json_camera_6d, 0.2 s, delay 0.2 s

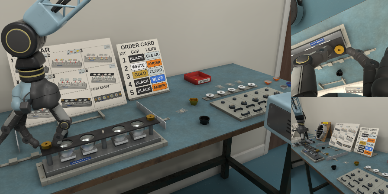R -273 116 774, 4 92 38, -100 5 -2, 35, tips 0 -30 176, 30 123 159, 0 28 178, -30 124 157. Base. Camera 1308, -4 -92 -39
{"arm": {"position": [-0.273, 0.116, 0.774], "rotation": [0.042, 0.379, -0.924, -0.998, 0.051, -0.024], "gripper": 0.035, "thumb": [0.000, -0.030, 0.176], "index": [0.030, 0.123, 0.159], "middle": [0.000, 0.028, 0.178], "ring": [-0.030, 0.124, 0.157]}, "base": [0.000, 0.000, 0.000]}

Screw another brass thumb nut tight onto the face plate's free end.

{"arm": {"position": [-0.272, 0.117, 0.774], "rotation": [0.712, 0.242, -0.660, -0.701, 0.298, -0.648], "gripper": 0.036, "thumb": [0.000, -0.031, 0.176], "index": [0.030, 0.125, 0.157], "middle": [0.000, 0.029, 0.177], "ring": [-0.030, 0.124, 0.157]}, "base": [0.000, 0.000, 0.000]}
